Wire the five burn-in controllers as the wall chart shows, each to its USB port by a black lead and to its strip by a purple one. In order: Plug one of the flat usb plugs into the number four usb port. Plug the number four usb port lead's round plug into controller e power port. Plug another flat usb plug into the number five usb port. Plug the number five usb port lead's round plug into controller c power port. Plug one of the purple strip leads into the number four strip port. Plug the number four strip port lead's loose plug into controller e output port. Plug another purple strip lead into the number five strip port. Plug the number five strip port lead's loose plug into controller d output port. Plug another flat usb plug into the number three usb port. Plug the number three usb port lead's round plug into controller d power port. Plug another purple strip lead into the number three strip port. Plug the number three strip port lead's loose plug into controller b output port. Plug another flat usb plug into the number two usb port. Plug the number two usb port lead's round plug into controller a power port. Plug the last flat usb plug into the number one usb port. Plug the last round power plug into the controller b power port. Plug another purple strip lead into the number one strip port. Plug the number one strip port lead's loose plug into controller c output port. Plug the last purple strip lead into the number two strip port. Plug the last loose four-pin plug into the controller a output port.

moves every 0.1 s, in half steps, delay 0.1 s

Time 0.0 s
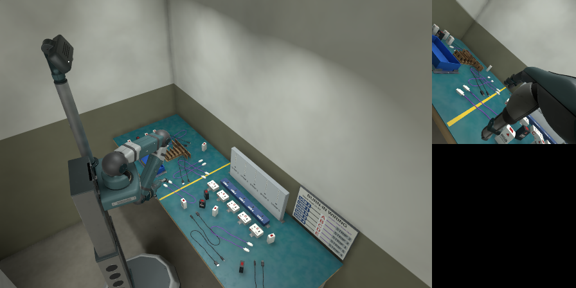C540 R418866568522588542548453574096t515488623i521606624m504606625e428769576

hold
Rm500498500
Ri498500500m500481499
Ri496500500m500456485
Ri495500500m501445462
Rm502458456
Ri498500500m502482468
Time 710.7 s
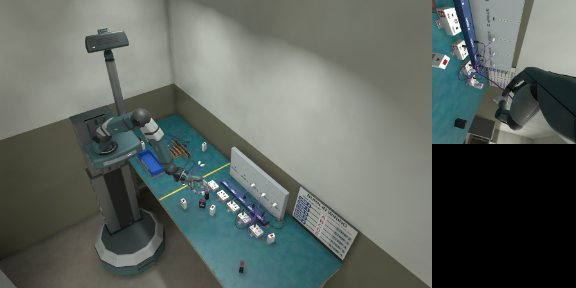C540 R486842540544555429589485544004t517534607i518560609m507546560e405733574

hold
hold
B499500502
B497500513
B494500529
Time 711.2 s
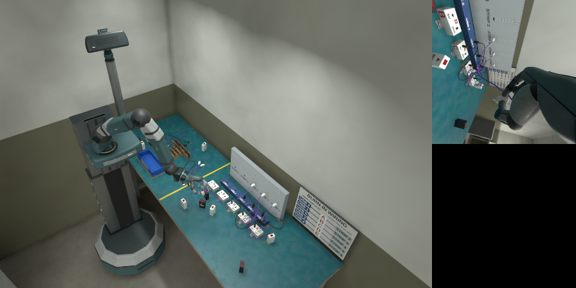C540 R486842542545555429588485545005t516533607i518560609m507546562e405734576

R501498504 B490500546
B487499558
R499498504 B485499567
R498498502500500500500 B484499570
B484499568
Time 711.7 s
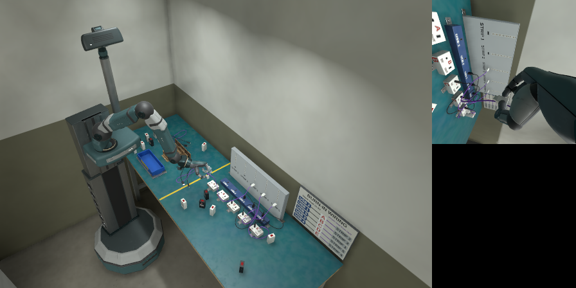C540 R493842583559555440577485562005t516533607i518560609m507546562e406733598

B486499562
R500500500 B488499551
B491500537
R500500498 B495500519
R501500496
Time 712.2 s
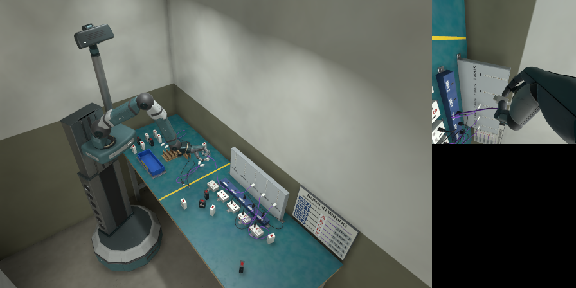C540 R491842614568555451566485574005t516533607i518560609m507546562e403733615

hold
hold
hold
hold
hold
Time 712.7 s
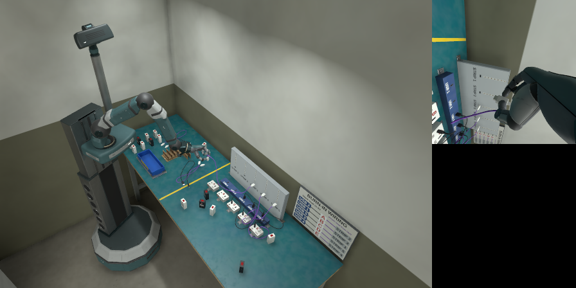C540 R491842614568555451566485574005t516533607i518560609m507546562e403733615

R502500488500502500500
R502500474500504500500
R506500454500508500500
R506500436500512500500
R508500416500516500500
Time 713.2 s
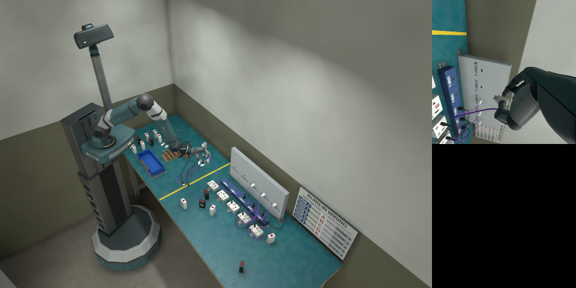C540 R492842605565555447570485570005t516533607i518560609m507546562e404734611

R506498402500518500500
R503500395500518500500
R499500396500518500500
R497500406500516500500
R495498420500514500500t501513492m500499501
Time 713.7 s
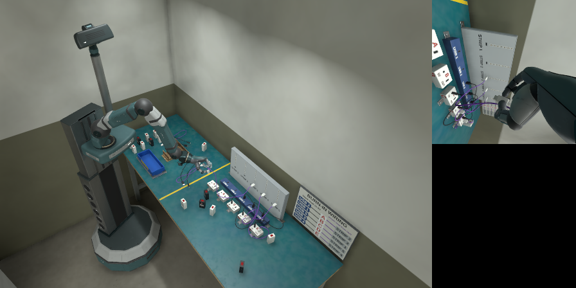C540 R492842579556555438580485558005t516533607i518560609m507546562e403735599

R495498442498510500500
R496498463498506500500
R497500481
R497500491500502500500
hold
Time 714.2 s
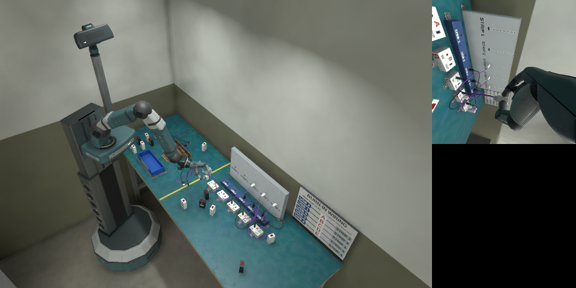C540 R491842571552554435583485554004t516534606i518560609m507545562e403735595

hold
B500500501
B498500509
B495500524
R499498504 B491500541
R499498506 B488499556
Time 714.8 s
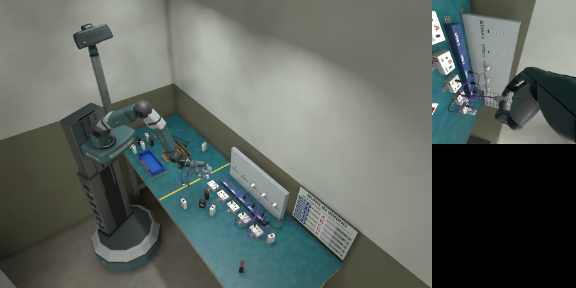C540 R492842579555555437580485558004t515534606i518560609m507545563e402735602

B485499565
R500500502 B484499570
B485499569
R500500500500500500500 B486499565
B488499555
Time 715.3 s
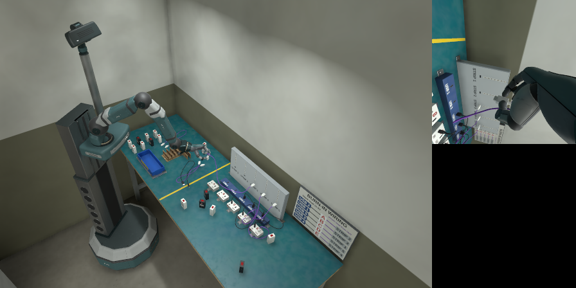C540 R490842625569555452564485575004t516534606i518560609m507545563e397735626

R500500498 B491500541
B495500525
R501500496
R503500496
hold
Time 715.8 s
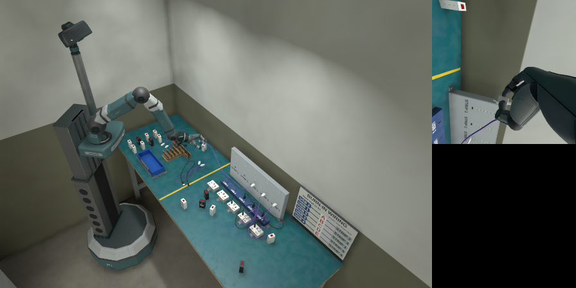C540 R485842644573555459556486582004t516534606i518560609m507545563e394735633

hold
hold
hold
hold
R498500488500502500500
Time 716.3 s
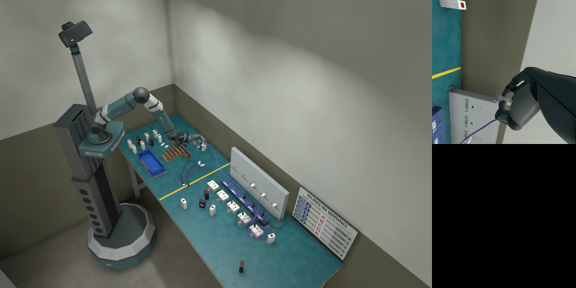C540 R486842644573555459556485581004t516534606i518560609m507545563e394735633

R496500473500504500500
R492500452500508500500
R487500433500512500500
R482498414500516500500
R478500401500518500500
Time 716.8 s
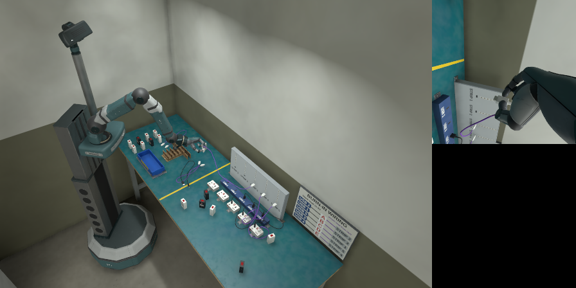C540 R483842630570555453563485576004t515534606i518560609m507545563e394734627

R473500396500518500500
R469500395500520500500
R465498395500520500500t502515491i503484490
R460500396498520500500t502514492i503486491
R456500397498520500500t503517490i503483489
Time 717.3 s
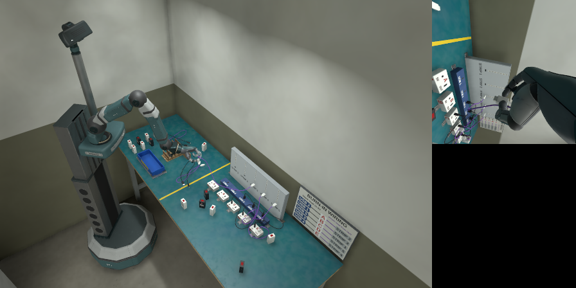C540 R474842604561555442575485565004t515534606i519560609m507545563e392731615

R454500401500520500500t502514492i502486491
R456500412500518500500t503517490i503483489
R459500426500516500500t504519488i503481487
R470500446500512500500t503519488i502482487
R480500464500508500500t502515491i502485490m500501499
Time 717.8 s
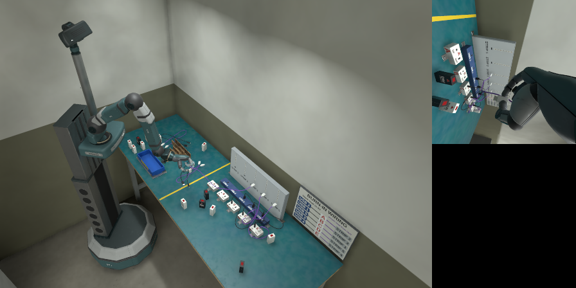C540 R463842584552555434583485553004t515534606i518560609m507545563e390729606

R489500482t502513492i502487492
hold
R500500498498500500500m500499500
R500500498
hold
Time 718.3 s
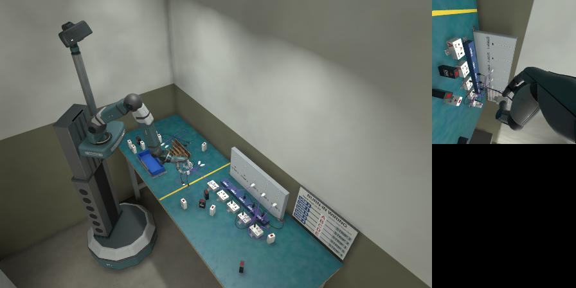C540 R462842581551554433584485552004t514534606i518560609m507545562e389729604

B501500501
B505500508
B514500522
R504502503 B524501538
R506502503 B533502552
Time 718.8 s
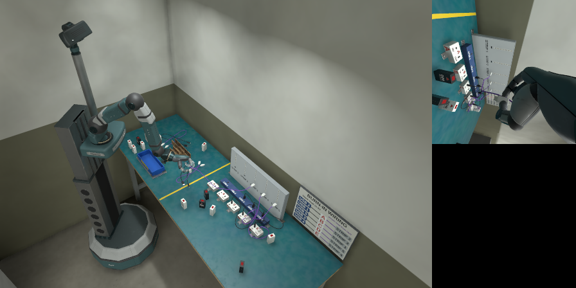C540 R469842590555554437581485557004t514534606i518560609m507545562e396729609

B539502562
R500500502 B544503568
B546503572
B546503572
B543503567
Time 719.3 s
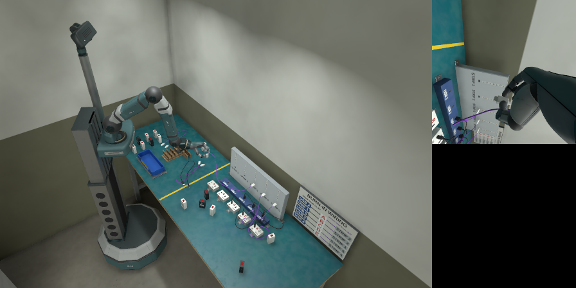C540 R495842630569554452564485575004t514534606i518560609m507545562e419729630

R498498500500500500500 B538502559
R498498500 B530501547
B521501533
R498498498 B511501519
hold
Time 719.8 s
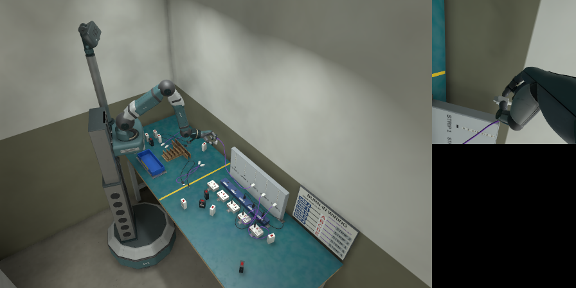C540 R506842657575554463552485584004t514534606i518560609m507545562e431729645

R498498498
R498498498
hold
hold
hold
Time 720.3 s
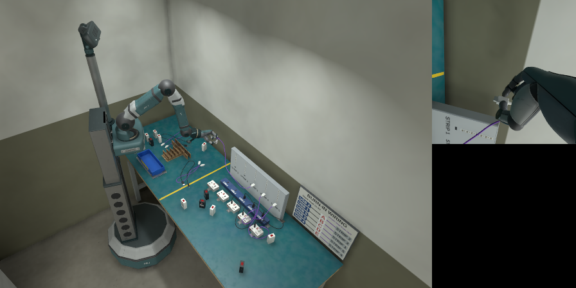C540 R506842657575554463552485584004t515534606i518560609m507545562e431729645

R500500498500500500500 B500500500
R506502491500502500500
R510504479498504500500
R519508461498508500500t504513492m500500501
R526512443498512500500
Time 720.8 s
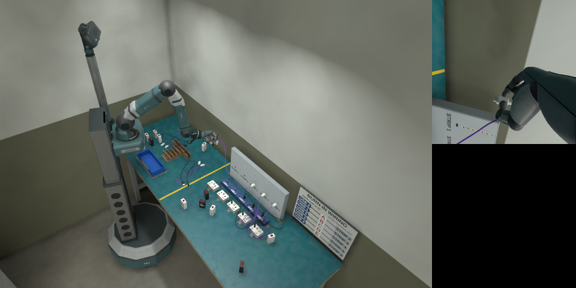C540 R508843652574554460554486583004t515534606i518560609m507545562e432730643

R531514424496514499500
R535516411496516497500
R532518404496518497500t502514491i503486491
R531516400496518499500
R527516399494518499500t502517490i503484490
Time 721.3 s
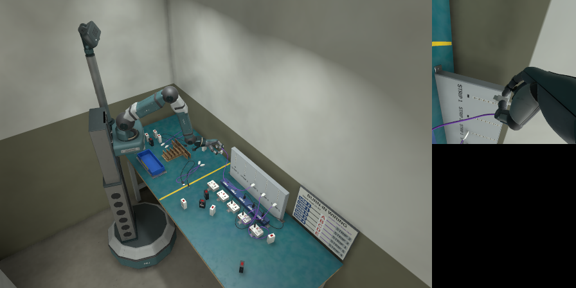C540 R516847630568552448566488574004t516534606i520560609m507545563e437736632

R523516398494518499500t503519488i502481487
R517518397496518499500t503521487i503479485
R515516397496518499500t504524484i505476482
R511516396496516499500
R509516398494516499500
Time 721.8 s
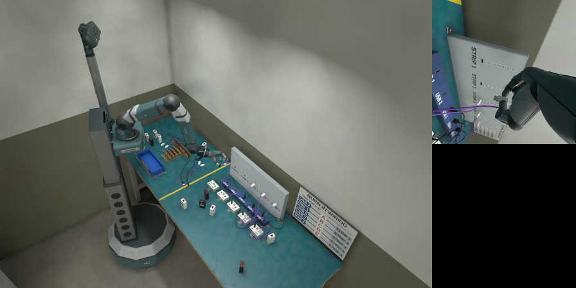C540 R520852603560549436576490564003t515534606i519560609m507545563e439742620

R504524405496516501500t505526481i505475479
R502532415496514501500
R499548433498510500500
R500566453498508500500
R498580475
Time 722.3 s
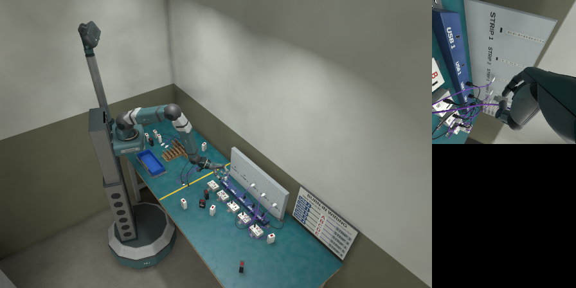C540 R520862583552547429583492555003t515534606i519560609m507545563e442753610

R499588492t505524483i505477482
R498586498t505526480i505475479
R498576500502502498500
R498558502504502499500
R500542502504502499500t505524482i505476481
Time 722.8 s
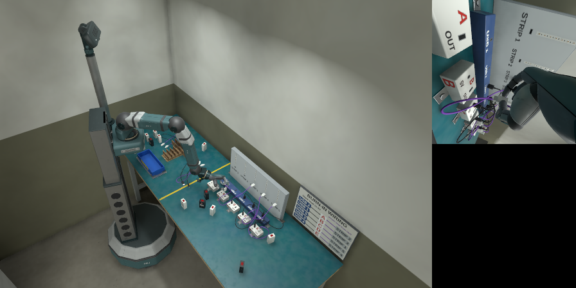C540 R520883581551548429584491554003t515534606i519560609m507545563e446772608

R502526502t505521485i504479484m500501499
R500516500502500500500t504517488i503482487m500501498
Rt503514491i502485491
R500502500t503512492i502487492
Rm500500501
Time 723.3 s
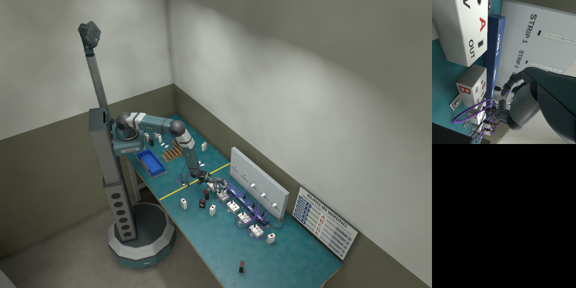C540 R520887581551549429584490553003t517535606i524559609m507546561e446776608

Rt502512493i496487492
Rt502510496i501491495m500499501
Ri502491496
Rt503511495i502489494
Rt503513494i503488493
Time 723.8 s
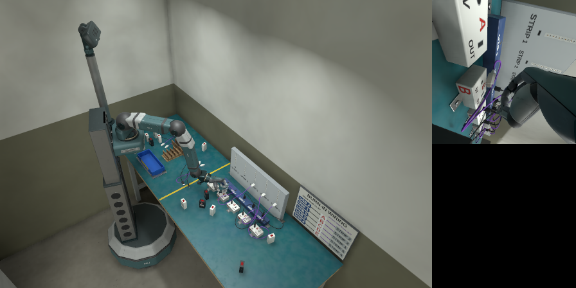C540 R520887581551549429584490553000t517541603i519552606m507545562e446776608

Rt503515492i503486491
hold
Rt503514492
Rt503510494i503490494m500501498
R500498500t502507495i502492495
R500488500t502501498i501499497m500499501
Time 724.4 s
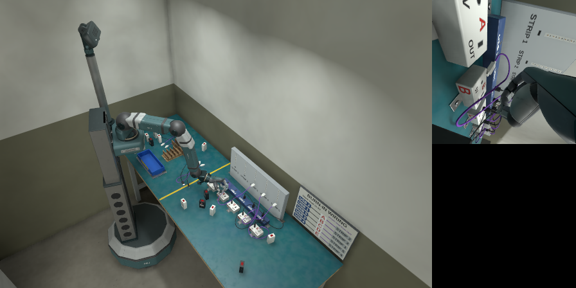C540 R520887581551549429584490553000t517542605i519552607m507545561e446776608

R500472500t500490501i499511500m500498507
R500450500t500481502i498520502m500498509
R500428500t500481502i498519502m500499511
R500408500t500488501i499511501
R500394500t500496500
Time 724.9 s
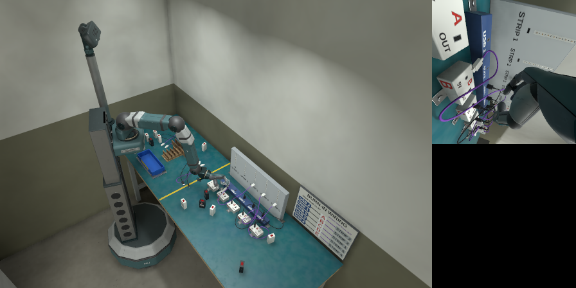C540 R520877582551549429584490554015t517526606i518568608m507543570e445766608

R500392498i499500500
R500396498502502500500
R500410502508502499500t500501500i500499500
R499428506515504496500
R500452510521508495500i500499500
